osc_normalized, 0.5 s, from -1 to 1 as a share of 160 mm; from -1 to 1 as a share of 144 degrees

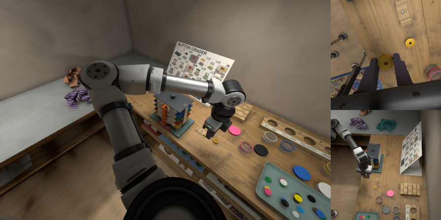R 573 -130 126, 1 0 -100, 77 -64 1, 27. Base. Head 10 47. Camera 248 13 594, 67 11 -73, 17 -99 0

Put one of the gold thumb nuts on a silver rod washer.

[0.367, 0.505, 0.525, 0.000, 0.001, 0.175, 0.99, 0.000, 0.000, 0.000, 0.000, 0.000]
